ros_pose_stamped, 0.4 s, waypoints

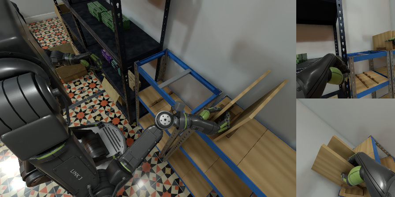R 517 -444 410, 100 0 0, 0 -100 0, 11, tips 16 36 123, 21 60 124, 4 64 125, -12 64 121, -28 67 109. L 282 153 286, 45 -67 -59, -79 1 -61, 0, tips 14 -42 123, 21 -51 125, 4 -49 125, -12 -51 122, -28 -53 110. Base. Camera 139 -453 828, 37 42 -83, 80 -60 5
right_pose: {position: {x: 0.5172, y: -0.4437, z: 0.4097}, orientation: {x: 0.708, y: 0.002, z: 0.706, w: 0.000}}
right_gripper: {position: 0.0107}
right_thumb: {thumb_x: 0.0156, thumb_y: 0.0364, thumb_z: 0.1227}
right_index: {index_x: 0.0207, index_y: 0.0600, index_z: 0.1244}
right_middle: {middle_x: 0.0042, middle_y: 0.0643, middle_z: 0.1248}
right_ring: {ring_x: -0.0122, ring_y: 0.0644, ring_z: 0.1211}
right_little: {little_x: -0.0277, little_y: 0.0666, little_z: 0.1092}
left_pose: {position: {x: 0.2818, y: 0.1527, z: 0.2860}, orientation: {x: 0.540, y: -0.709, z: 0.452, w: 0.030}}
left_gripper: {position: 0.0000}
left_thumb: {thumb_x: 0.0142, thumb_y: -0.0420, thumb_z: 0.1232}
left_index: {index_x: 0.0215, index_y: -0.0514, index_z: 0.1254}
left_middle: {middle_x: 0.0043, middle_y: -0.0493, middle_z: 0.1250}
left_ring: {ring_x: -0.0123, ring_y: -0.0509, ring_z: 0.1217}
left_little: {little_x: -0.0276, little_y: -0.0528, little_z: 0.1096}
base: {forward: 0.0000, left: 0.0000, turn_left: 0.000}

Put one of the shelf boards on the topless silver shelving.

right_pose: {position: {x: 0.5361, y: -0.4439, z: 0.4092}, orientation: {x: 0.709, y: 0.002, z: 0.705, w: 0.000}}
right_gripper: {position: 0.0228}
right_thumb: {thumb_x: 0.0148, thumb_y: 0.0267, thumb_z: 0.1250}
right_index: {index_x: 0.0207, index_y: 0.0642, index_z: 0.1256}
right_middle: {middle_x: 0.0041, middle_y: 0.0640, middle_z: 0.1251}
right_ring: {ring_x: -0.0122, ring_y: 0.0643, ring_z: 0.1212}
right_little: {little_x: -0.0276, little_y: 0.0672, little_z: 0.1092}
left_pose: {position: {x: 0.2817, y: 0.1527, z: 0.2860}, orientation: {x: 0.540, y: -0.709, z: 0.452, w: 0.030}}
left_thumb: {thumb_x: 0.0145, thumb_y: -0.0440, thumb_z: 0.1224}
left_index: {index_x: 0.0207, index_y: -0.0483, index_z: 0.1246}
left_middle: {middle_x: 0.0044, middle_y: -0.0488, middle_z: 0.1248}
left_ring: {ring_x: -0.0123, ring_y: -0.0514, ring_z: 0.1217}
base: {forward: 0.0001, left: 0.0000, turn_left: 0.000}
